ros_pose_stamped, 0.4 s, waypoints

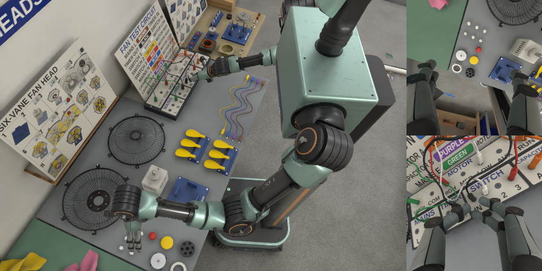R 408 -460 889, 59 -31 -74, -67 -71 -23, 7, tips 0 -15 144, 12 16 147, -12 2 142. L 530 340 1080, 0 0 -100, 0 -100 0, 126, tips 0 75 145, 12 -74 147, -12 -74 147. Base. Camera 355 581 2070, -1 -51 -86, -100 -5 5
right_pose: {position: {x: 0.4080, y: -0.4598, z: 0.8888}, orientation: {x: 0.851, y: -0.382, z: 0.359, w: 0.023}}
right_gripper: {position: 0.0065}
right_thumb: {thumb_x: 0.0000, thumb_y: -0.0147, thumb_z: 0.1440}
right_index: {index_x: 0.0115, index_y: 0.0162, index_z: 0.1468}
right_middle: {middle_x: -0.0115, middle_y: 0.0017, middle_z: 0.1415}
left_pose: {position: {x: 0.5296, y: 0.3403, z: 1.0797}, orientation: {x: 1.000, y: 0.000, z: -0.001, w: 0.000}}
left_gripper: {position: 0.1261}
left_thumb: {thumb_x: 0.0000, thumb_y: 0.0751, thumb_z: 0.1454}
left_index: {index_x: 0.0115, index_y: -0.0741, index_z: 0.1465}
left_middle: {middle_x: -0.0115, middle_y: -0.0741, middle_z: 0.1465}
base: {forward: 0.0000, left: 0.0000, turn_left: 0.000}

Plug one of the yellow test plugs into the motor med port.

right_pose: {position: {x: 0.3336, y: -0.4699, z: 0.9536}, orientation: {x: 0.936, y: -0.236, z: 0.241, w: 0.097}}
right_gripper: {position: 0.0191}
right_thumb: {thumb_x: 0.0000, thumb_y: -0.0189, thumb_z: 0.1452}
right_index: {index_x: 0.0115, index_y: 0.0188, index_z: 0.1468}
right_middle: {middle_x: -0.0115, middle_y: 0.0173, middle_z: 0.1463}
left_pose: {position: {x: 0.5295, y: 0.3403, z: 1.0797}, orientation: {x: 1.000, y: 0.000, z: -0.002, w: 0.001}}
base: {forward: 0.0002, left: 0.0005, turn_left: 0.001}
